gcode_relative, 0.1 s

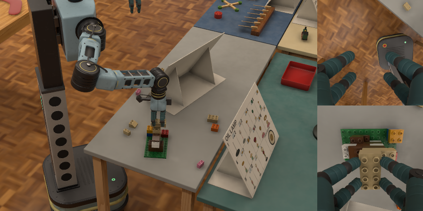R 272 -467 143, 2 1 -100, 40 92 2, 25, tips 18 -20 130, 19 21 131, -19 21 131, -19 -20 131. L 392 250 311, 0 0 -100, -18 -98 0, 44, tips 18 30 131, 19 -30 131, -19 -30 131, -19 30 131. Base. Camera -258 -1931 1429, 27 74 -61, 94 -33 1

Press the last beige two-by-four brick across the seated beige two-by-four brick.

T1 G91 G1 X0.2 Y-0.3 Z-1.6 A0.0 B0.0 C0.0 S10.4
T2 G91 G1 X0.4 Y0.1 Z-0.2 A0.0 B0.0 C0.0 S43.7
